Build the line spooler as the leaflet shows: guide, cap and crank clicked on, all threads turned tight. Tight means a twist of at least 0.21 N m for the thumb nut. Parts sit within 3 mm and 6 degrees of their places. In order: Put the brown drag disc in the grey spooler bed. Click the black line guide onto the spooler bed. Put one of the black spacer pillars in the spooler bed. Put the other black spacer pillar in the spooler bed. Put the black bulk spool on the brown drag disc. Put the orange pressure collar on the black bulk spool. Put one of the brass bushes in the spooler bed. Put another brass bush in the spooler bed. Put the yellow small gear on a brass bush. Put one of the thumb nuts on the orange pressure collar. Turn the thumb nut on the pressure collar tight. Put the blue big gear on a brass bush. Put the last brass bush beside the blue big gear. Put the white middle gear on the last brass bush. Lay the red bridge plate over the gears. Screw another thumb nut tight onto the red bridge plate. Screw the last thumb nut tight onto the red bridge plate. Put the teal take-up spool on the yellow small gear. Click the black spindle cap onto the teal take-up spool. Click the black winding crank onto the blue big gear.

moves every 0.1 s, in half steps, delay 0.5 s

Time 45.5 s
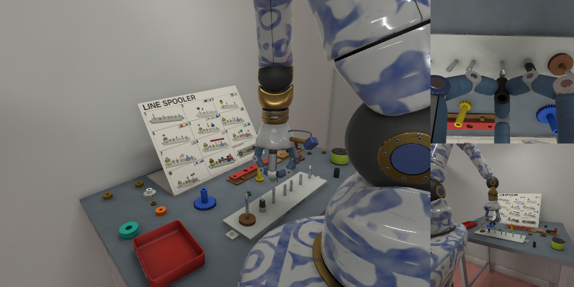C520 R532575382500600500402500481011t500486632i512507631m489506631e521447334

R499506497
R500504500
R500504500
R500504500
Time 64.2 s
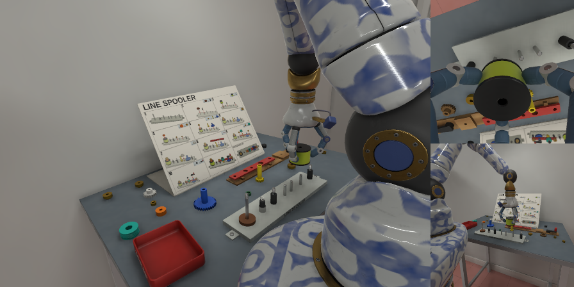C520 R551568398501600501401500510049t500467637i529516637m472516636e522452346

R416484429498482499500e548480447
R422492435498484499500
R439506449499488502500
R460518466499492502500
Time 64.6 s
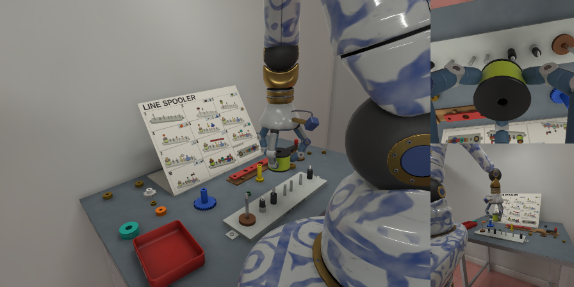C520 R533564384500600501400500498049t500467637i529516637m472516636e524444328

R479514484
R494504494497498501500
Rm509494496
hold
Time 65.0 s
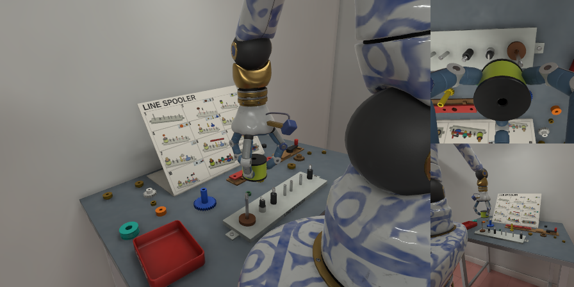C520 R516561370501600501401501485049t500467637i529516637m472516636e533440316

R498500499
R500504500499500502500
R500508500
R502512501
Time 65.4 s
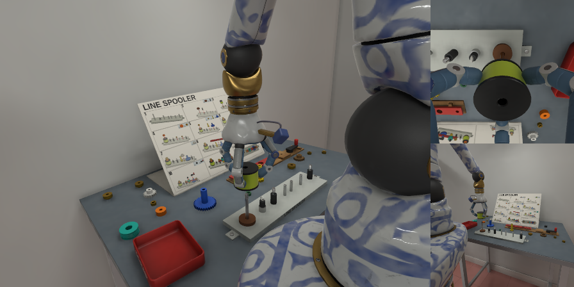C520 R512564367500600501401500483049t500467637i529516637m472516636e531440315

R499512502499500502500
R499510502
R499510502
R500510500
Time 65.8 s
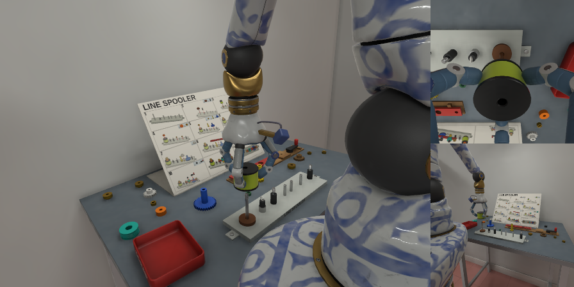C520 R512564366500600500401500483049t500467637i528516637m472515636e530440315

R500510500
R502508501
hold
R500504500
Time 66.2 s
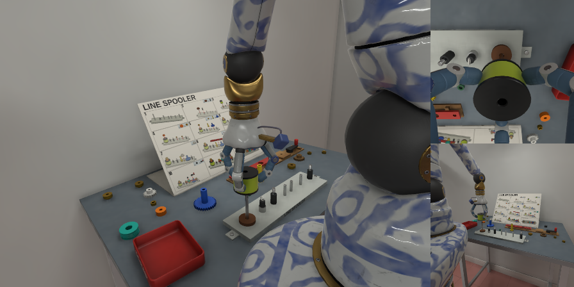C520 R512567367499600499401499483049t500467637i528516637m472515636e527441317

R500504500
R500504500
R500504500
R500508500
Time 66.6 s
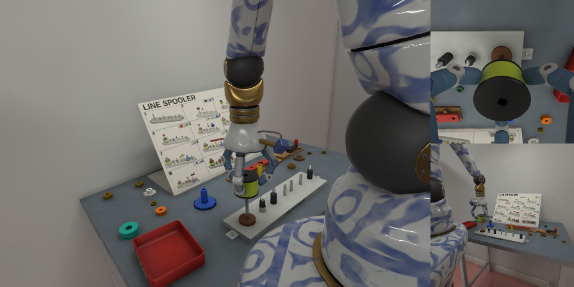C520 R512569367499600499401499483049t500467637i528516637m472515636e524442318

R500510500t500509496i490493496m509495497
R500508500
R500504500
hold
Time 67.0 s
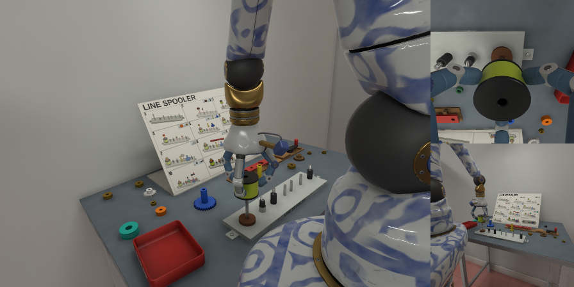C520 R512570367499600499401499483049t500467637i528516637m472515636e523442318

R500500500
hold
hold
R500518500
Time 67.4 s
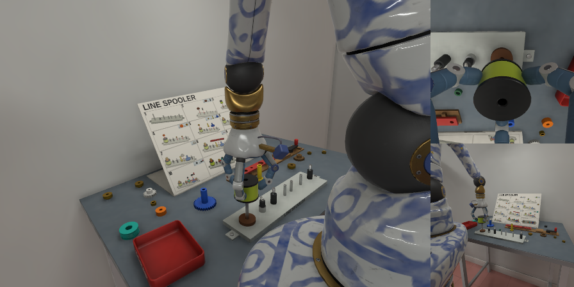C520 R512572367499600499401499483049t500467637i529516637m472516637e521443319

R500536500499500502500
R497548501
R497550501
R500546500
R500536500e478520531
R500520500e487512515
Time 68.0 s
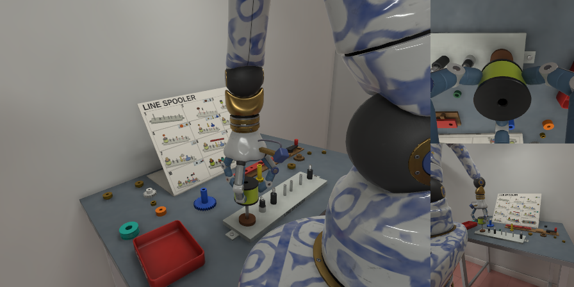C520 R512575367499600499401499483049t500467637i529516637m472516637e520444321

hold
hold
hold
Rt500507497i492496497m507496497
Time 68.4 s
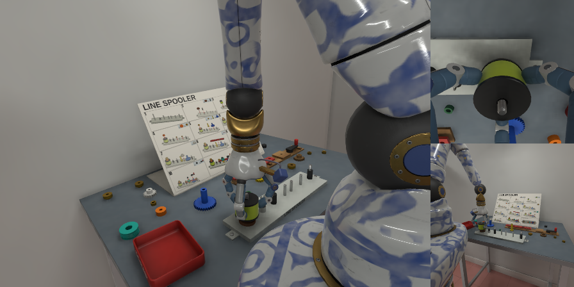C520 R512585367499600499401499483049t500467637i529516637m472516637e513449329

R499498502t500502499i497499499m502498499
Rt500500501i500500501m500500501
R497494501t500500501i501500502m499501502
R500474500t500499502i501501503m498501503
R500452500500498500500t500499502i501501503m498501503
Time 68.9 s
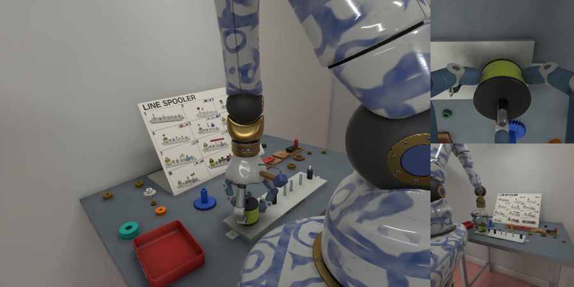C520 R512586367499600499401498483050t500467637i529516637m472516637e511450331

R498426499500492500500i501501503m499500502
R487416502501486498500t500501500i500501497m500501497
R455442514499484497500t500505493i494498491m505498492
R420482524499484497500t500504493i492496492m506497493e454516492
R399510533499482497500i498499495m502499496e420534508
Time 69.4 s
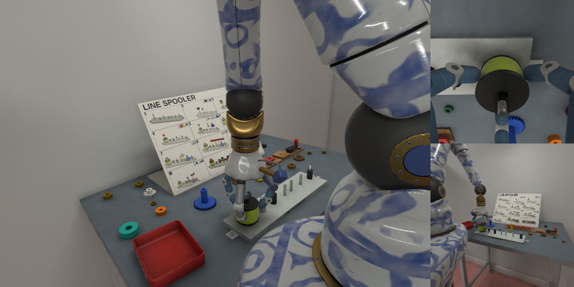C520 R512583367498600499402498483054t500464639i531517640m470517639e512449329

R398522530501482498500t500499499i498499498m502499499
R400526531502482501500
R398530530501482503500t500501500i498499500
R398530530501482503500t500503499
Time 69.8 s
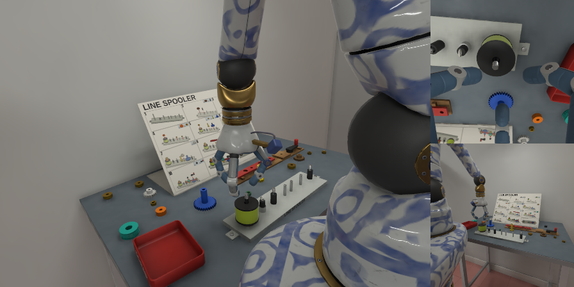C520 R506569369498600499404498474048t500468636i528516636m473516635e521443319

R401530529502482501500t500504499e436552519
R405532529502482501500t500501500i498499499m502498499e439556518
R411538528501484503500t500504499i493496497m507496497
R435542521501486503500t500501500i500500499m500500499
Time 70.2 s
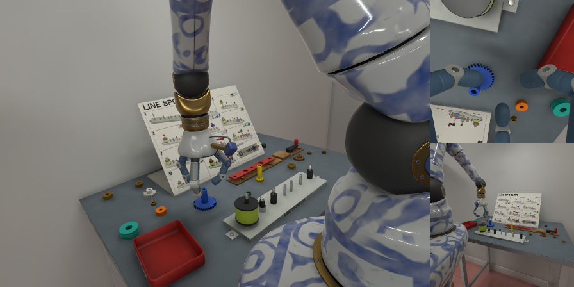C520 R487573375500600499407500463045t500467633i526515633m475515633e504451321

R461538512501488503500t500501500i502501501m498501501
R481524505
hold
R500500500
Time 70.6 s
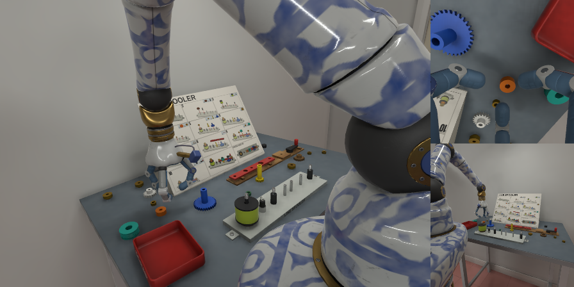C520 R464581382501600500414501450040t500471633i524514632m476514632e491462325

hold
R500502500
R503518499
R504534498t500501500i499499500m501500500
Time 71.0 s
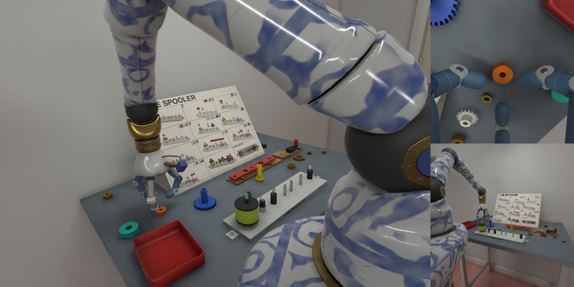C520 R457587384500600500417500444039t500472633i524514632m476514632e485470330

R504540498t500503499i496498498m504498498
R503536499t500501500i499500500m501500500
R500522500
Ri501500501m499500501
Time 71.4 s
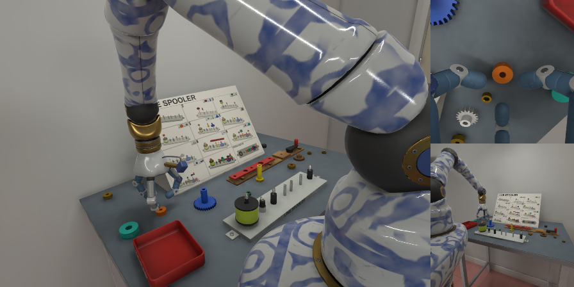C520 R457588384500600500417500444040t500472633i524514633m476514633e485470330

hold
hold
R501502498t500501500i499500500m501500500
Rt500503499i496498498m504498498
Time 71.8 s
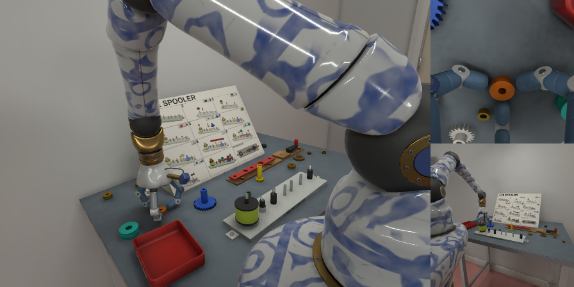C520 R457595384500600500417500444036t500474632i522513632m478513632e483474332

Rt500502500i498499500m502499500
Rt500505500i496498500m504498500
Ri497498501m503498501
Ri496498500m504498500
Rt500503500i496497500m504497500
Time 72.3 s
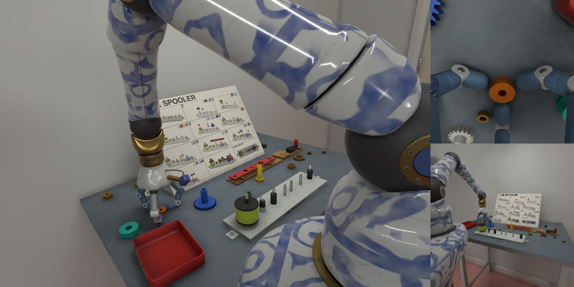C520 R457596384500600500417500444036t500474633i523513633m477513633e483474333

Rt500503500i496497500m502499500
Rt500500499i498499499m502499499
Rt500501498i496498497m504498497
Rt500503497i494497495m507496495
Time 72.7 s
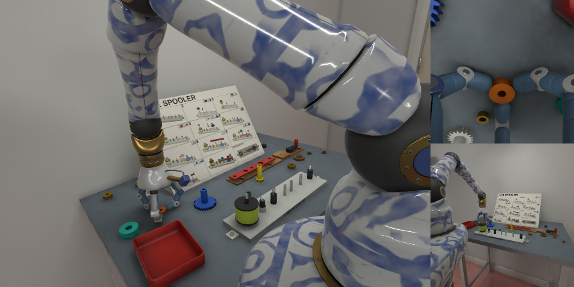C520 R457596384500600500417500444027t500479633i518511633m481511633e482475333

Rt500503498i496498497m505497497
hold
hold
R507478499i496498498
R519456495500504500500e516470479
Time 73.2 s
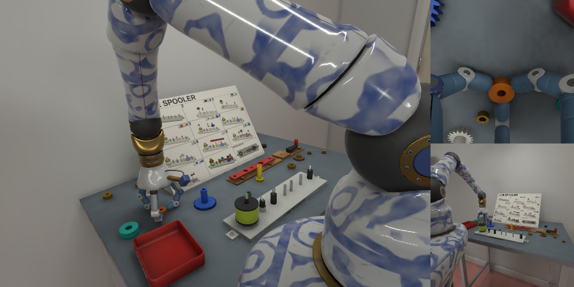C520 R457596384500600500417500444024t500479632i517509632m483510632e483474333

R545442486500510500500
R569442479500516500500i495497497m505497497
R587446476500518500500t500503499m506497497
R596452472499520497500t500504498i494497496m507497496
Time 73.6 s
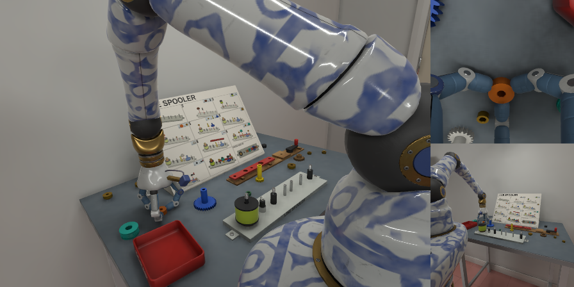C520 R457596384500600500417500444023t500479632i516509632m483509632e482475333

R597456470499520497500
R599456471499520497500i494497497e563448469
R599456471498520499500e566452468
R599456471498520499500
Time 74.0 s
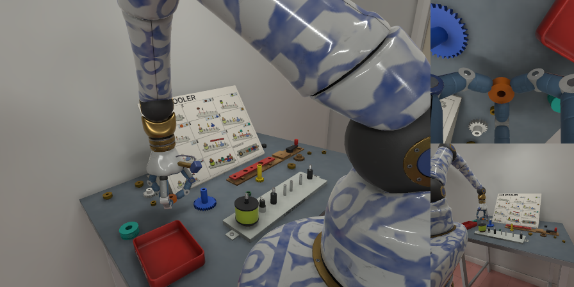C520 R468584381499600501413499452023t500479632i516509632m483509632e489465328

R598462473499520497500
R594470472499520497500
R575490478499518497500
R550506485499514497500
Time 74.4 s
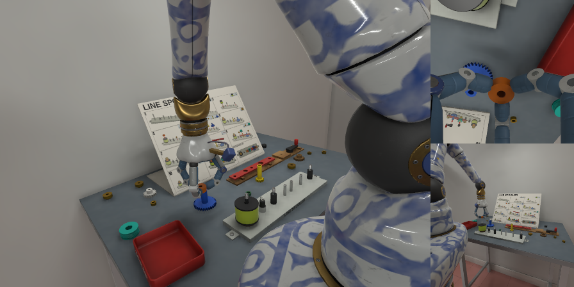C520 R489574374499600501407499465022t500480632i516509632m484509632e503452322

R525510493
hold
R503500499499500497500
R500500500m506496496
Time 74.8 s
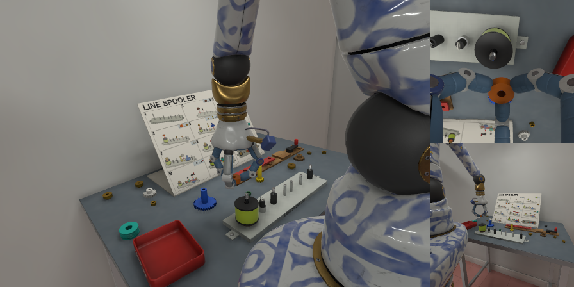C520 R508567368498600501402498478022t500480632i516509632m484509632e521443317

hold
R499504502
R499510502
R498512499
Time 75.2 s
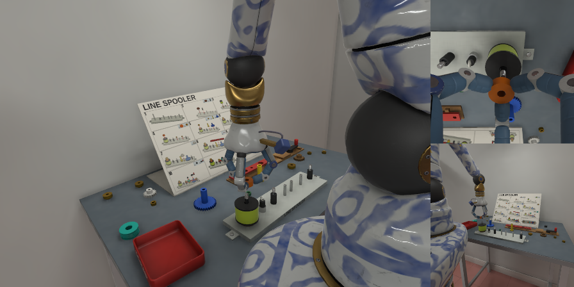C520 R513569367499600501402500483022t500480632i516509632m484509632e525442317

R498512499
R498510499
R500510500
R500512500
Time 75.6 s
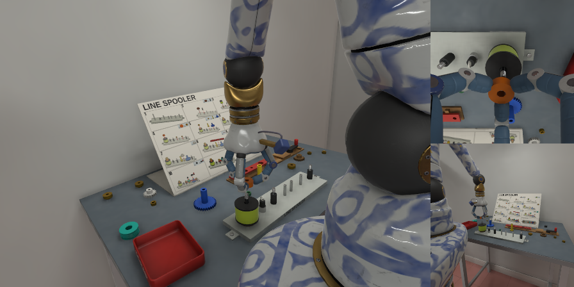C520 R513569367500600500402500483022t500480632i516509632m484509632e524442317

R500512500
hold
R500504500
hold
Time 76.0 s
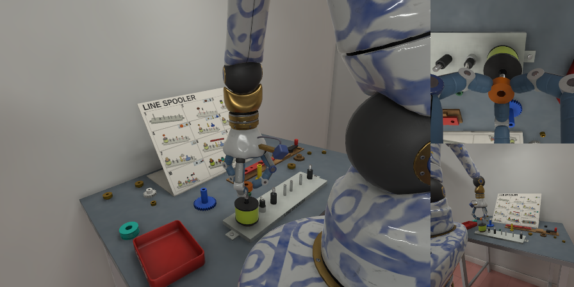C520 R512572367500600500401500483022t500480632i516509632m484509632e521443319

R500504500
R500504500
R500506500
R500508500
